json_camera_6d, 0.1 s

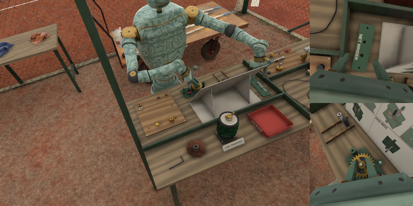R 295 -136 1389, 71 50 50, -5 74 -67, 26. L 700 -172 1344, 20 85 49, -97 25 -4, 71. Base. Camera 1025, -15 -66 -73
{"right": {"position": [0.295, -0.136, 1.389], "rotation": [0.703, -0.448, -0.552, -0.051, 0.743, -0.668], "gripper": 0.026}, "left": {"position": [0.700, -0.172, 1.344], "rotation": [0.160, 0.462, -0.872, -0.966, 0.254, -0.043], "gripper": 0.071}, "base": [0.000, 0.000, 0.000]}

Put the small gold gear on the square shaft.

{"right": {"position": [0.291, -0.143, 1.378], "rotation": [0.703, -0.442, -0.557, -0.060, 0.743, -0.666], "gripper": 0.026}, "left": {"position": [0.700, -0.172, 1.344], "rotation": [0.160, 0.462, -0.872, -0.966, 0.254, -0.043], "gripper": 0.071}, "base": [0.000, 0.000, 0.000]}
